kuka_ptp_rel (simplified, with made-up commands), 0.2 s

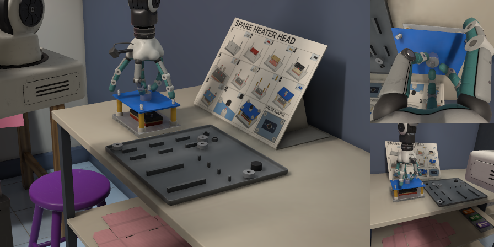R joints -22 41 103 0 36 -7, 557 199 110, 0 0 -100, 88 48 1, 32, tips 0 -23 146, 90 -29 144, 15 20 146, -15 20 146, -90 -29 145. Torso joints 780. Base. Camera -484 -1125 645, 63 69 -36, 74 -67 1

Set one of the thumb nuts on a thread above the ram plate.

PTP_REL {A1 2.18, A2 -3.15, A3 1.94, A4 -0.17, A5 1.30, A6 3.25}
GRIP(32.1)
SET_index({index_x 10.4, index_y -4.1, index_z -6.2})
SET_ring({ring_x -0.1, ring_y 1.1, ring_z 0.0})
SET_little({little_x -9.4, little_y -3.1, little_z -6.2})
